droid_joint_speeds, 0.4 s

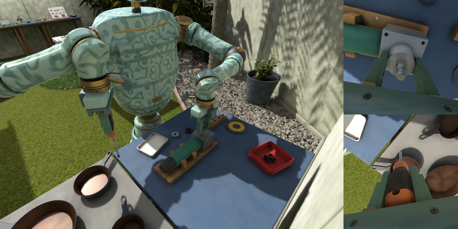R joints 91 65 -69 120 146 -135 -136, 397 -308 271, 0 -3 -100, 88 -47 1, 30. L joints 77 19 -85 98 107 -111 119, 437 41 96, 1 0 -100, -11 99 0, 39. Torso joints 347. Base. Camera 830 -385 585, -67 46 -58, 60 80 -5

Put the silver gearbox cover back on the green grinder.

[0.00, 0.00, 0.00, 0.00, 0.00, 0.00, 0.00, 1.00, 0.00, 0.00, 0.00, 0.00, -0.01, 0.00, 0.00, 1.00, 0.000, 0.000, 0.000, 0.000]
